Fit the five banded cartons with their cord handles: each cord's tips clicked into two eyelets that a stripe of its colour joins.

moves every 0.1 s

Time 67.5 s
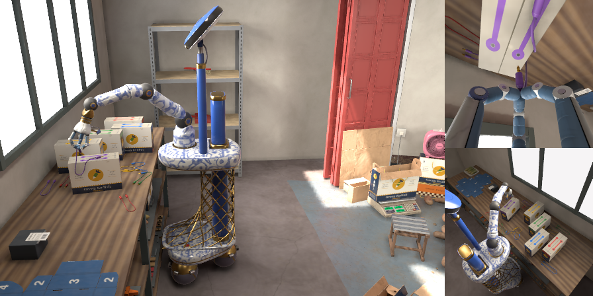C521 R302691751465590473519479404000t500494633i510506633m495503634e388629817

hold
hold
hold
hold
hold
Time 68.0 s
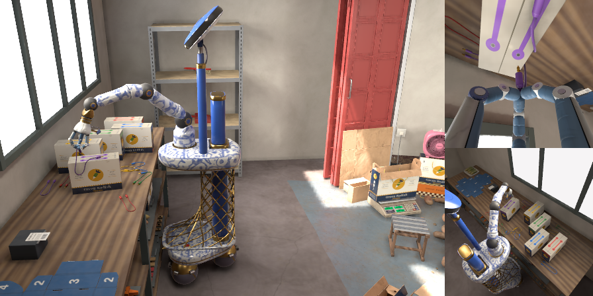C521 R302691751465590473519479404000t500494633i510506633m495503634e388629817

hold
hold
hold
hold
hold
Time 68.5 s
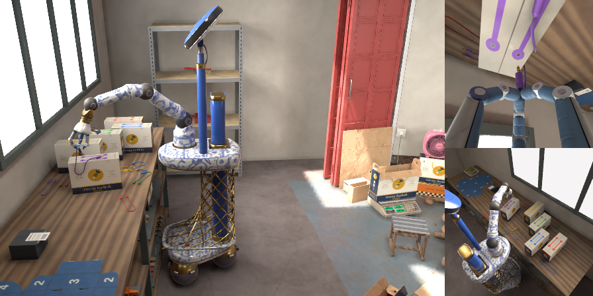C521 R302691751465590473519479404000t500494633i510506633m495503634e388629817

hold
hold
hold
hold
hold
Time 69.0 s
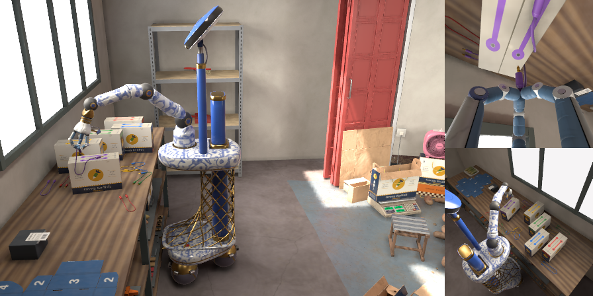C521 R302691751465590473519479404000t500494633i510506633m495503634e388629817

hold
R501503501
R501507501
R502512502
R502515502
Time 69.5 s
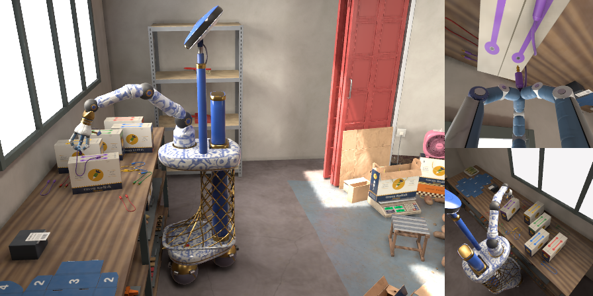C521 R302694751465590473519479404000t500494633i510506633m495503634e388628817

R501513501
R499510500
R497508498e499505495
R497506498
R498503497
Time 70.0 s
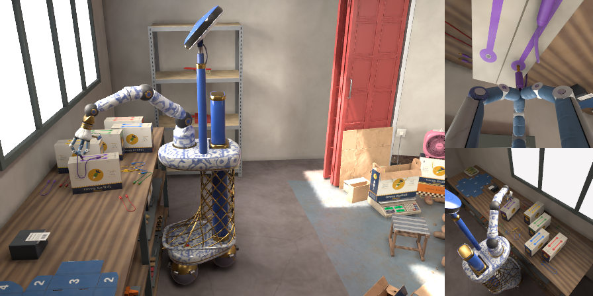C521 R302700750465590473519479404000t500494633i510506633m495503634e388630816

R498501499
R500501501
R502501503
R503501504
R504501505
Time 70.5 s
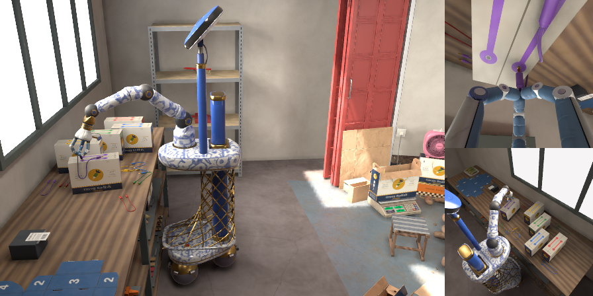C521 R302700751465590473519479404000t500494633i510507633m495503634e388629816

R504501505
R502501504
hold
R500501501500500499500
hold
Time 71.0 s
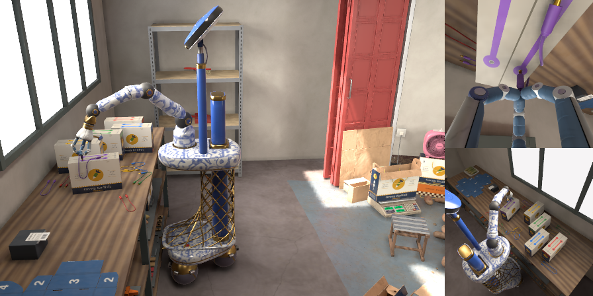C521 R303700753466590473519479404000t500494633i510507633m495503634e389628817

hold
hold
R500504499t500508495i489493492m510494491
R500508499t500512491i484490487m515491486
R500512500t500513490i482488484m518489483
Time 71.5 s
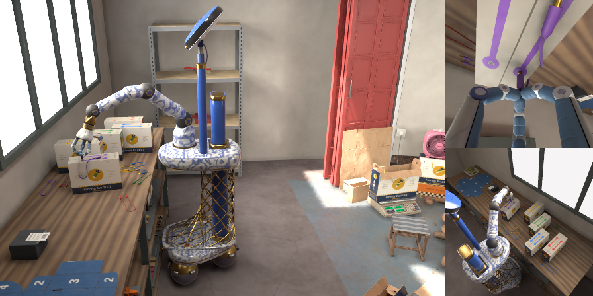C521 R303702753466590473519479404000t500494633i509507633m495504633e389628817

R500514500
R500515500t500513490i482488484
R500515500m518489483
R500512500
hold
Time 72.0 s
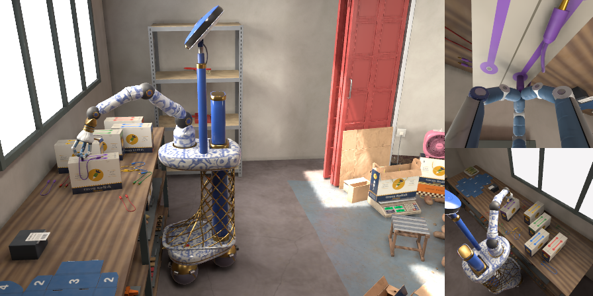C521 R303704753465590473519478404000t500495632i509507633m495504633e388628817

hold
hold
R500506500500500500500
R501501500t500508493i486490488m513492487
R501500500t500498498i495496495m502498495
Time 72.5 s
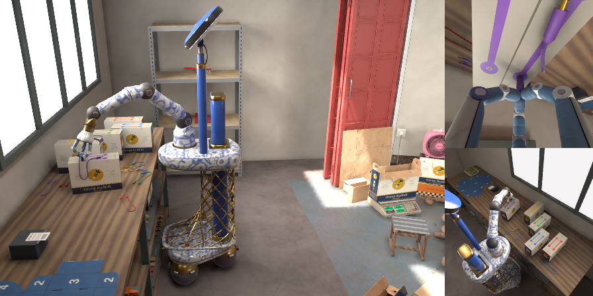C521 R303704753465590473519478404000t500495632i509507633m495504633e389628817

R500500500t500489501i504501499m492504499
R500499500t500488502i507503500m490506500
R500496501499500500500t500488502i508503501m490506501
R500489500t500494500m494504501
R501484500t500499499i502501500m498501500
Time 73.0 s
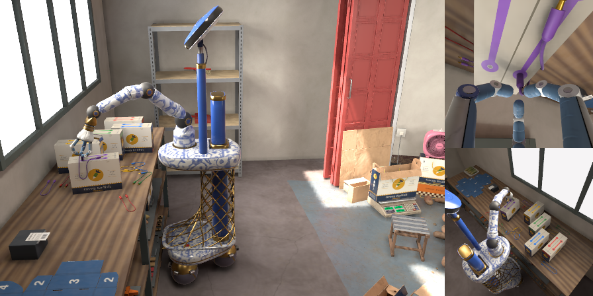C521 R303702753466590472519478404021t500481633i516509633m485509632e389627818

R504481501501500498500i499500500
R509482503503500497500
R515491506504499495500
R521500508505499493500
R523504508506500493500
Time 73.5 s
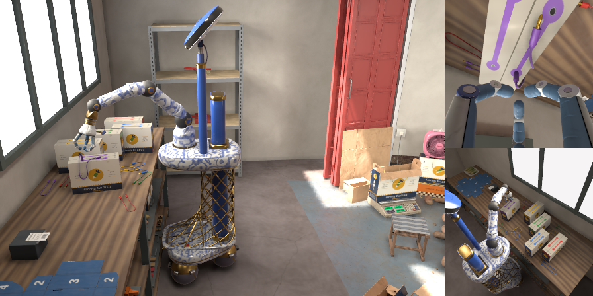C521 R310696755472593477518481403020t500482632i516509633m484509632e391625819

R523505507506500493500
R518504506505499494500
R511502505504499495500
R506501502
R502500500
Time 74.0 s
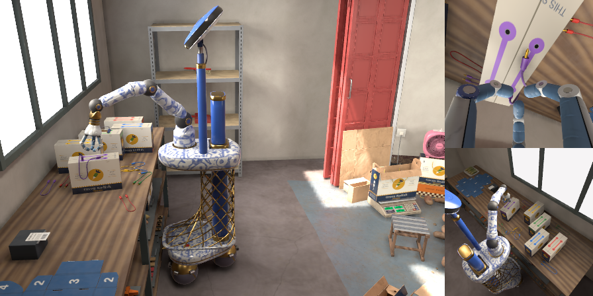C521 R319698758481597484518487402020t500482632i515509633m484509632e393624819

hold
hold
R500505500500502500500
R500511499500505500500
R500518497500507500500
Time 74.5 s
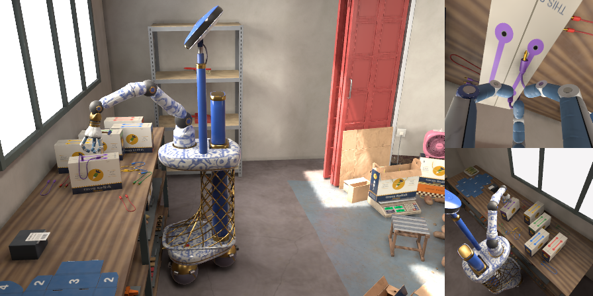C521 R319701758481597485513487402020t500482632i515509633m484509632e393624818

R500524496500508501500
R500522497500507501500
R500516499500504500500
R500511500
R500506500
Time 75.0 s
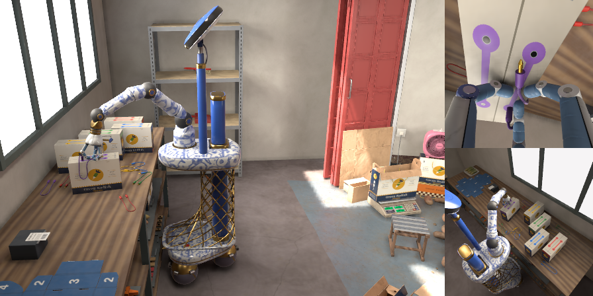C521 R319710757479597487505487401020t500482632i515509632m484509632e392627815

R500503500
Rt500500501
Ri501500501
hold
Rt500501501i499499501m502499500
R501502500t500504501i497497501m504498500
hold
R501502500t500504501i496497501m504498501
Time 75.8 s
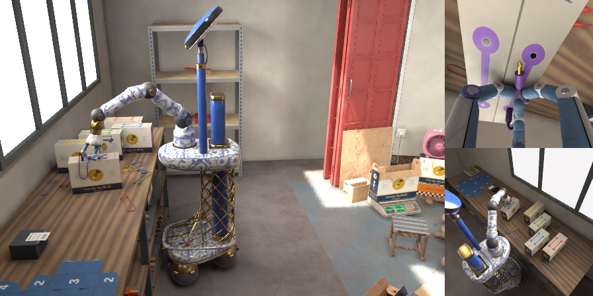C521 R319710757479597487505487401012t500486632i512507632m487507632e393627815

Rt500504500i496497500m504498500
Ri496497500m504498500
Rt500504500i496497500m505497499
R500501500t500504501
Ri496497500m505497499
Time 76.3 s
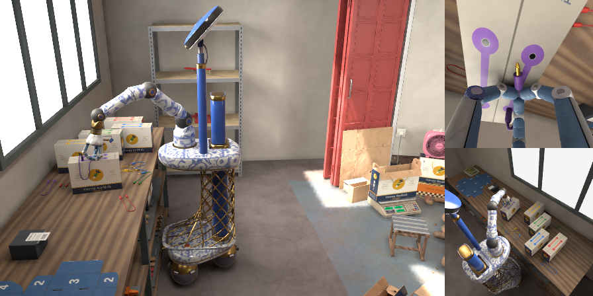C521 R319710757479597486505487401004t500490633i508505633m491505634e393626815

Rt500499500i495497500m505497499
Rt500499499i499499499m504498499
Rt500504498i496497497m505497496
R499502501t500507497i494496495m507496494
R499498501t500508496i491495494m509495492
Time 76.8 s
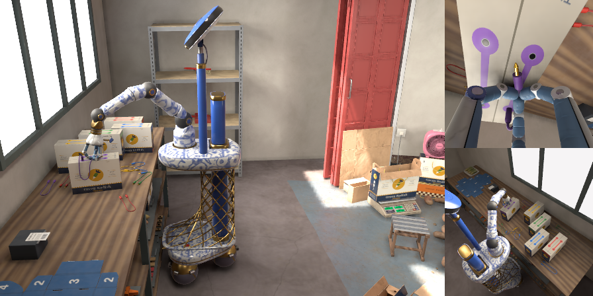C521 R319710757479597486505487401002t500491633i508505633m492504634e393626815

R499494500
R500491500t500505497i493495495m507496494
R501490500t500504498i495496496m505498496
R500486500t500503498i496497497
R500482500e505497499
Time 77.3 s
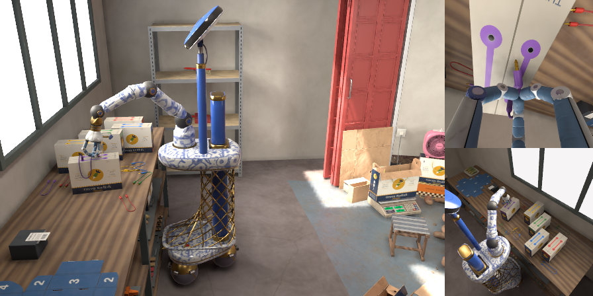C521 R319704757479597487505487401002t500491633i508506633m492504633e393625816

R500479501m505498497
R500479500
R500485500
R500491500
R500496500
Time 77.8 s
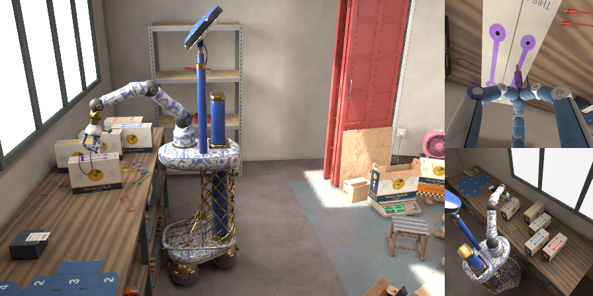C521 R319696757479597487505487401002t500491633i508506633m492504633e395624816

hold
hold
hold
hold
R503497501500499501500
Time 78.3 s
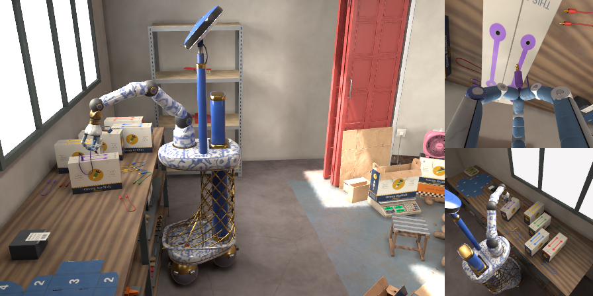C521 R319696757479597487505487401002t500491633i508506633m492504633e395624816

R507495501499497501500
R512493502498494502500
R516493502498492503500
R518493502497491504500
R518494502497492503500
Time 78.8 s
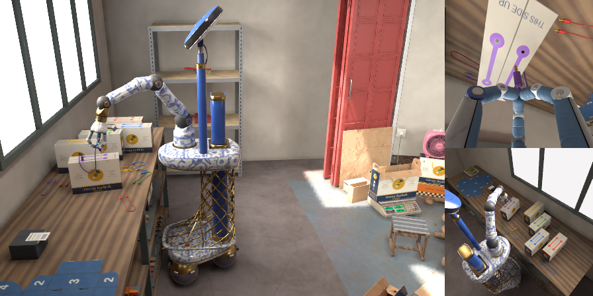C521 R327692757476595480519484403002t500491633i508506633m492504633e401617822

R514496503498493502500
R510499502499495502500
R505500501
hold
hold
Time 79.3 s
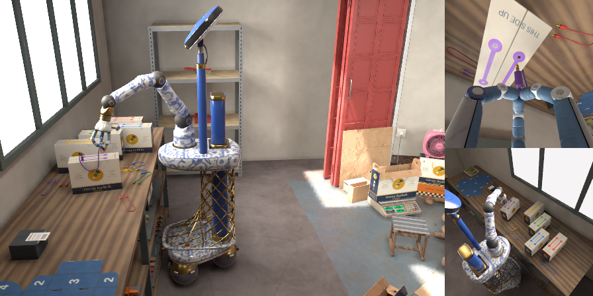C521 R330692758475594477525483405002t500491633i508506633m492504633e405613825

hold
hold
hold
hold
hold
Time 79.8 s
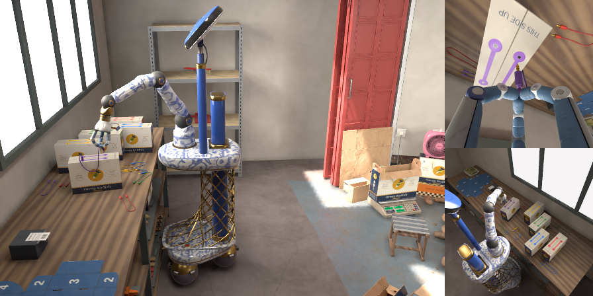C521 R330692758475594477524483404002t500491633i508506633m492504633e405613825

R500503500
R500507499
R500511498
R500514498
R500513498
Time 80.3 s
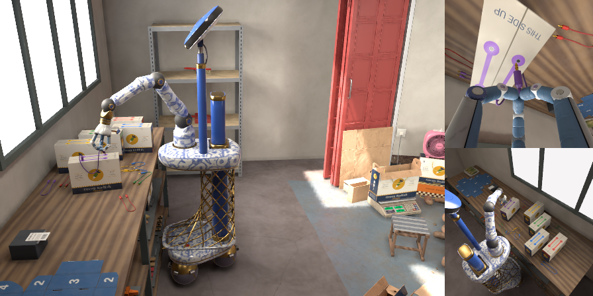C521 R330697757475594477524483404002t500491633i508506633m492504633e404614824

R499511498
R498508497
R498506497
R498504498
hold
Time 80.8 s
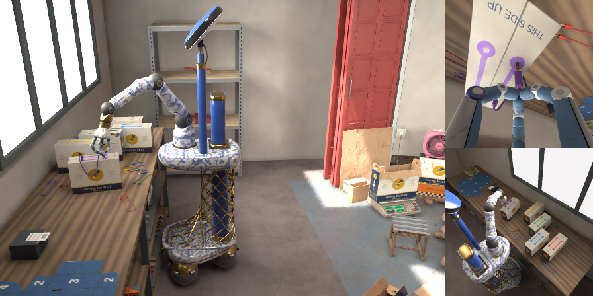C521 R329701756475594477524483404002t500491633i508506633m492504633e402616822

R501501502
R503500504
R504500506
R505500507
R505500507
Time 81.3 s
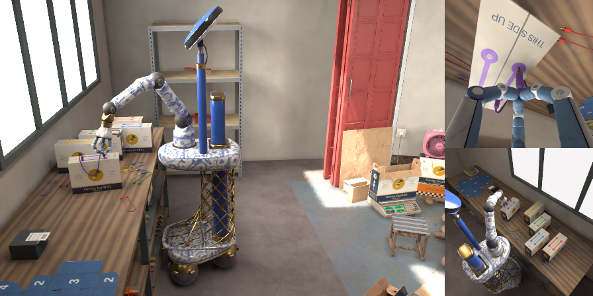C521 R331701758475594477524483405002t500491633i508506633m492504633e404614824

R504500506
hold
hold
hold
hold
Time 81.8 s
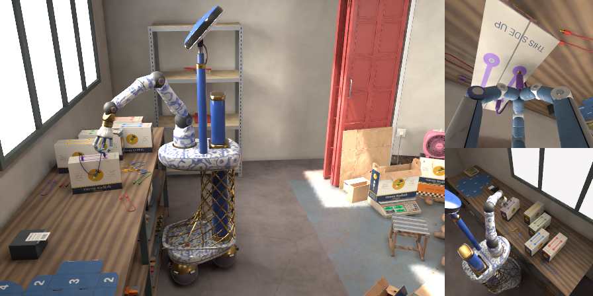C521 R332701759475594477524483404002t500491633i508506633m492504633e405614825

hold
hold
R500502500t500504498i495496496m506498496
R500504500t500506496i492494494m508496494
R500507500t500508495i490493492m510495492
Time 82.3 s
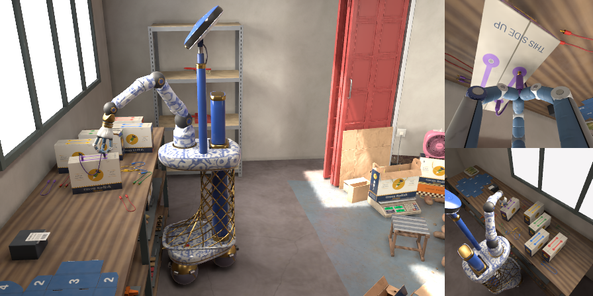C521 R332702759475594477524483405002t500492633i507506633m492504633e404614825

R500511501t500509494i489492490m512494490
R500513501t500510493i487491489m514493489
R500513500t500510492i486490487m515492487
R500513500t500511492i484489486m517491486
R500513500t500512492i483489485m518491485
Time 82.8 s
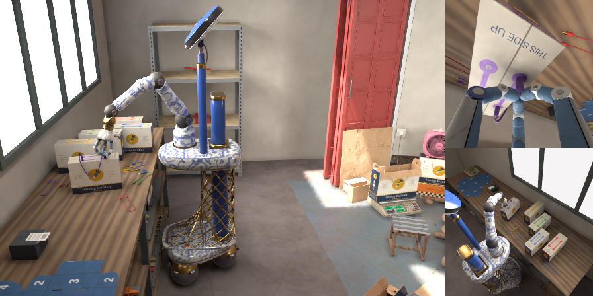C521 R332706759475594477524483405001t500493631i507506632m492504632e404614824

hold
hold
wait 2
R499504500t500510494i485490487m516492487
R499501500500500500500t500502498i494495494m507497494
R499501500t500492501i504501499m496503499
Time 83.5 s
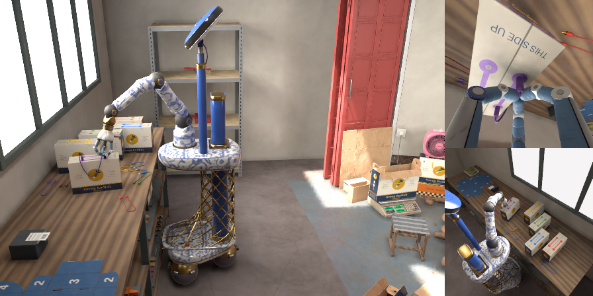C521 R332705759475594477525483405002t500492631i508506632m492504632e404614824

R500501500t500489502i508503500m492505500
R500499500t500489502i509503501m491506501
R499496501t500493502i509503502m494504502
R500489501t500498501i504502501
R500484500t500501500i500501500
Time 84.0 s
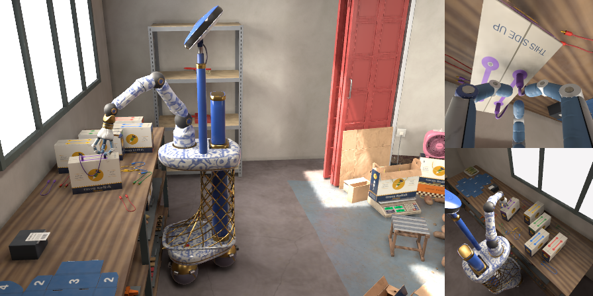C521 R332702760475594477524483405022t500481633i517510633m484509633e404614825

R503481496501497500500i498500500
R507482492503494500500
R512490485505489499500
R518499478506484498500
R525503471508479498500
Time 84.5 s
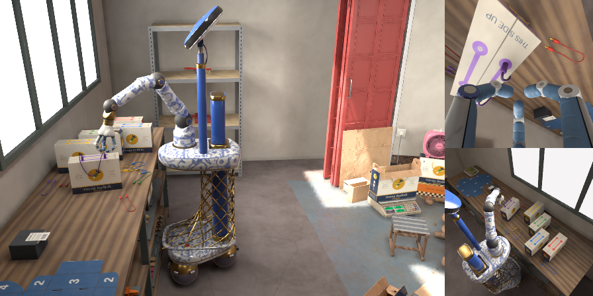C521 R339697752481596480543490410020t500482633i515509633m484509633e404615823

R530504465509475498500
R533505461509472497500
R533506461508471496500
R530510465507473495500e495525471
R526516469505476495500
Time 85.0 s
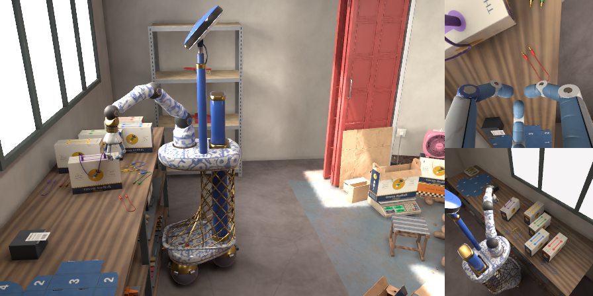C521 R356701732496599490582498442020t500482633i515509633m484509633e401626809

R521526475503481496500
R514535483502487497500
R508544491501493499500
R504551496500497500500
R501554499
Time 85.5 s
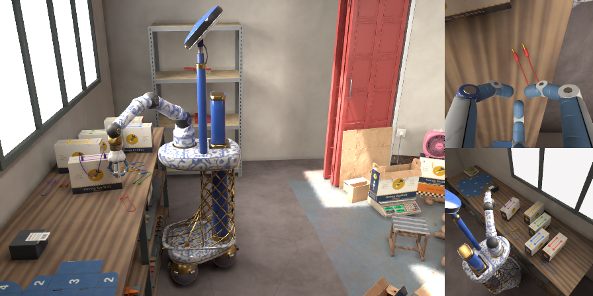C521 R362725725501600493591496458020t500482633i515509633m484509633e398637799

R500553500
R500544501
R500535501
R499524500
R500514500
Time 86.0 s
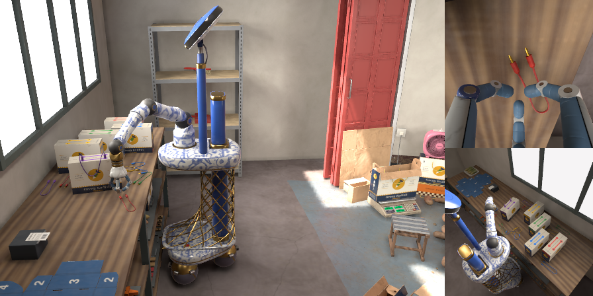C521 R362745725501600493591496458020t500482633i515509633m484509633e395646795

R500506501
hold
hold
hold
hold
R500505499
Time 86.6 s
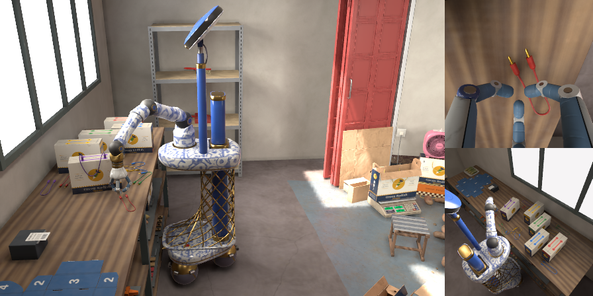C521 R362746725500600492591496458020t500482633i515509633m484509633e395647795

R501511499
R501517498
R501522498
R500521498
R500516499
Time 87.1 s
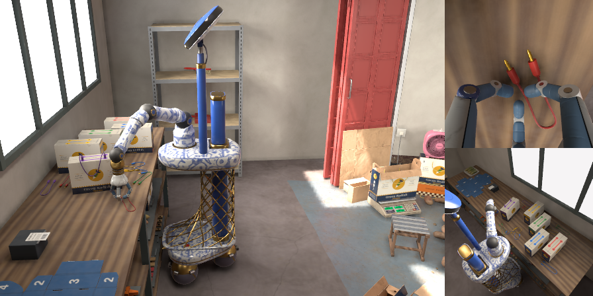C521 R362756724501600492590496458020t500482633i515509633m484509633e393653793

R500510500
R500506500
R500502500
hold
hold
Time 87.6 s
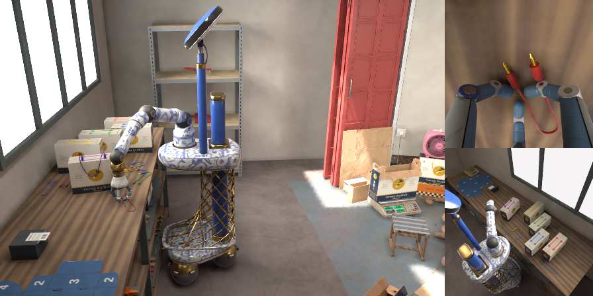C521 R362758724500600492590496458020t500482633i515509633m484509633e393654792

R500500501t500505500i496497500m505497500
hold
R500500501i496497500
Rt500504500i496497500m505497499
R500501500t500504500i496497500m505497500
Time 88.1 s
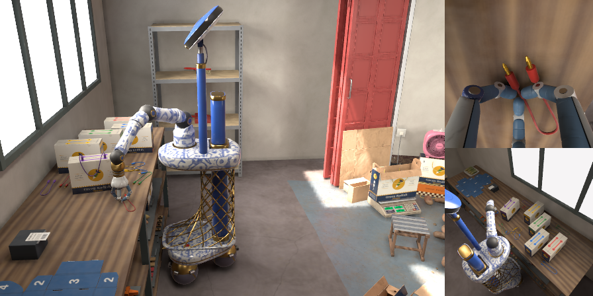C521 R362758724501600492590496458008t500488633i510506633m490506633e393654792

Rt500504500i496497500
Rt500504500i496497500m504497500
Rt500505500i495497500m505497500
Rm505497499
Rt500500499i499499499m506497499
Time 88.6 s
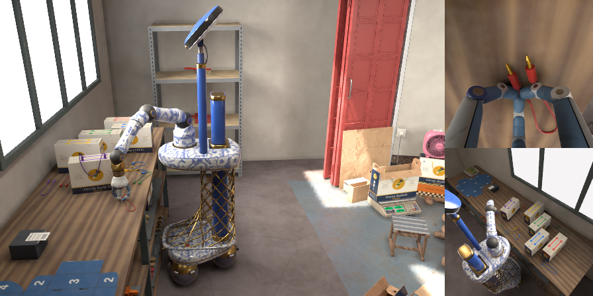C521 R362758724500600492590496458002t500491634i508505635m493504635e393654792

R500503500500499499500t500503497i496497496m505497496
R500502500t500506496i493495494m507496494
R500498501500500500500t500509495i490494493m509495492
R500494500i490494493
R500492500
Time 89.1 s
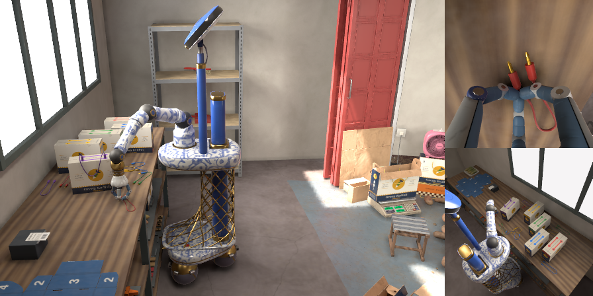C521 R362756724501600492591496458000t500492633i508505634m494504634e393653793

R500491500
R500487500
R500482500e505490502
R500479501
R501480500
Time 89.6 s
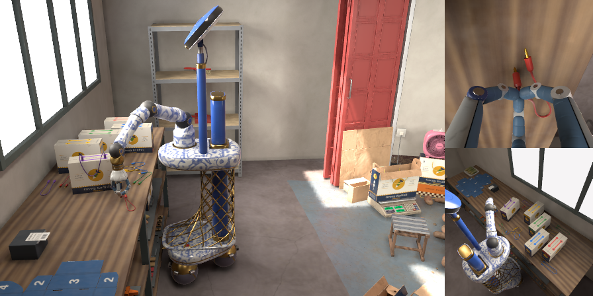C521 R362747724501600492591496458000t500492633i508505634m494504634e395649794

R500484500
R500490500
R500495500
hold
hold
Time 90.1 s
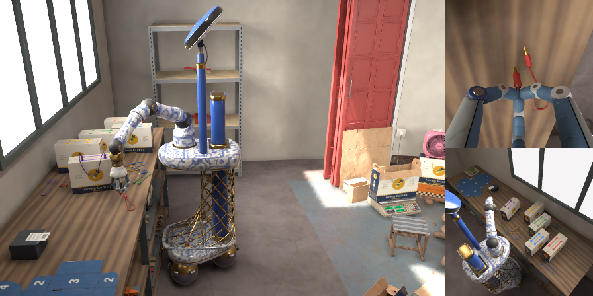C521 R362744724501600492591496458000t500492633i508505634m494504634e395646795

hold
R500496500
R500491500
R500484500499500501500
R500477500499499501500
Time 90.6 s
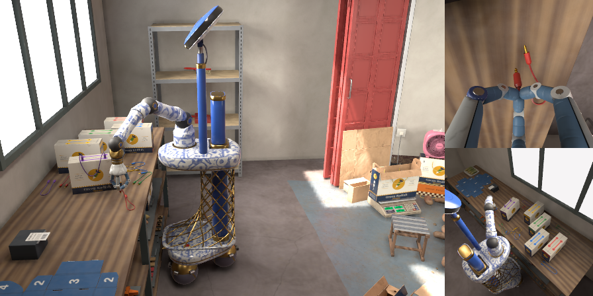C521 R362739724500600491591496458000t500492633i508505634m494504634e396644796

R501469501499499501500
R500462501499499501500
R500453501499498501500
R500447501498498502500
R500441501496498503500
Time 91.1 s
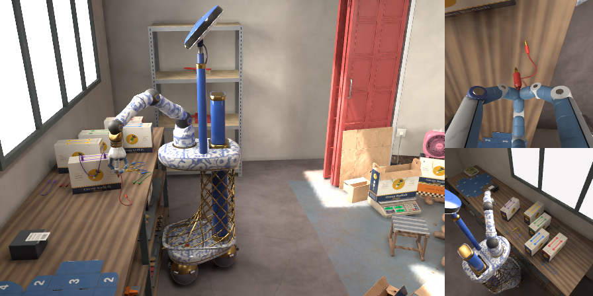C521 R362714724497599488592498461000t500492633i508505634m494504634e399634802

R501437501495498503500
R501436501494498504500
R500436501493498506500
R501435501491498507500
R501436501489499507500e518476523
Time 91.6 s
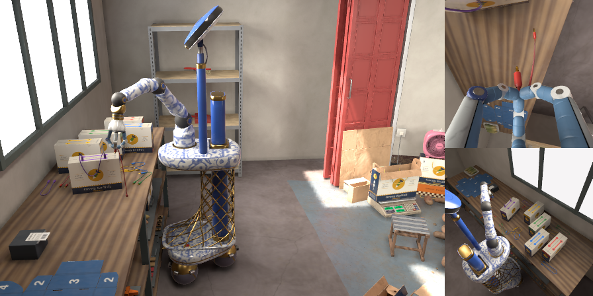C521 R362678724487595473594503465000t500492633i508505634m494504634e406620813

R501437502487499508500e519477524
R501437501486499509500
R501436502485498510500
R500437502485498510500
R500438503485499509500
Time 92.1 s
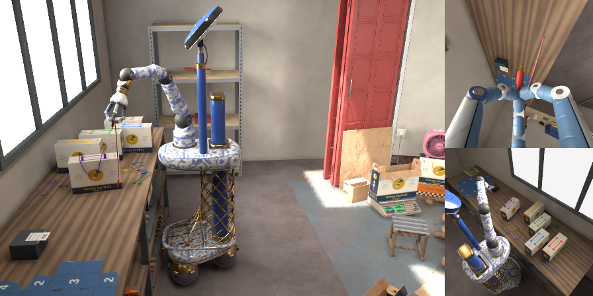C521 R362642724472581448593510466000t500492633i508505634m494504634e416609827

R499440504486500509500
R496446509488501508500
R494453515490502506500
R491461523492504504500
R487468529495505502500
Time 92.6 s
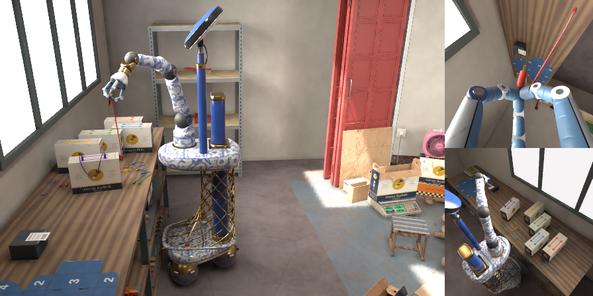C521 R359615732461566436590514459000t500492633i508505634m494504634e422604837

R484475536498507500500
R480483542500509498500
R477491549502510496500
R475497554504511494500
R474499556505512494500
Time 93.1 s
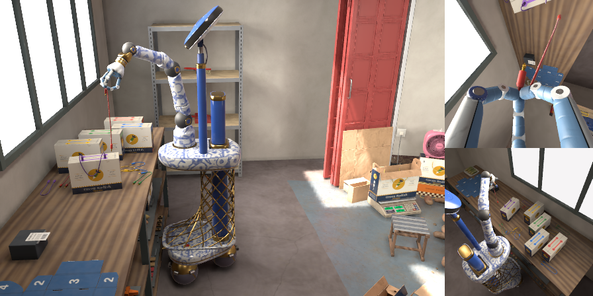C521 R347609759455570445582509444000t500493633i508505634m494504634e425602846

R474500557505513495500
R474502558505513495500
R473502558505513495500
R473501558505514495500
R473501558505514496500
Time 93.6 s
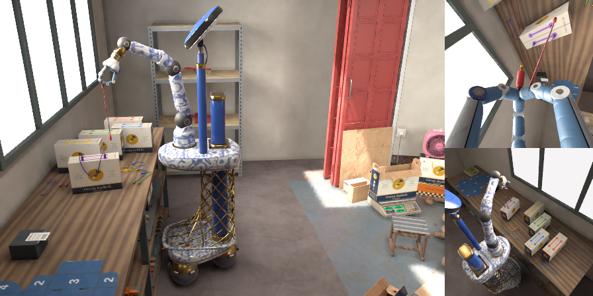C521 R332610792450578463567508426000t500493633i508505634m494504634e425601851

R474502558505514497500
R475502558505514498500
R478501558505515498500
R482501558504515498500
R487501559503515498500
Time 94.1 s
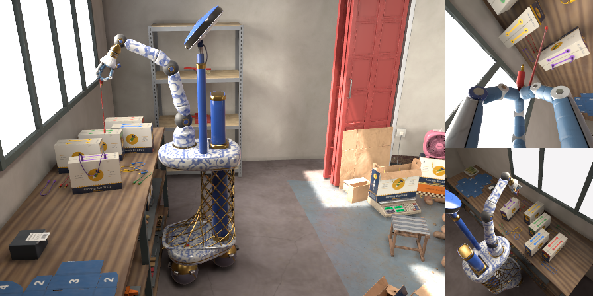C521 R321611825446583483545511411000t500493633i508505634m494504634e422601853

R491501560503515498500
R495501561503515499500
R499502562503515499500
R505501562502515499500
R508501562501515499500
